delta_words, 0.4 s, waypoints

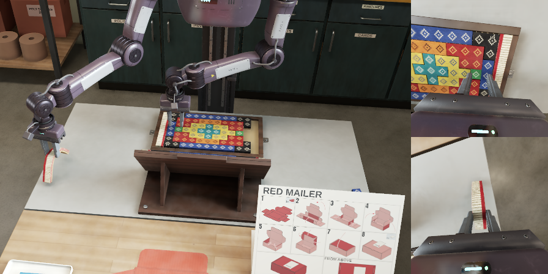R -512 1122 1214, 0 100 0, -97 0 25, 29. L -89 1152 1429, 0 100 0, -100 0 7, 34. Base. Camera 1204, 2 65 76, 100 -2 0

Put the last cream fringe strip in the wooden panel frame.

R right 59 up 39 away 45 ccw 1 close 5 L right 83 near 40 ccw 1 open 7 B500500500
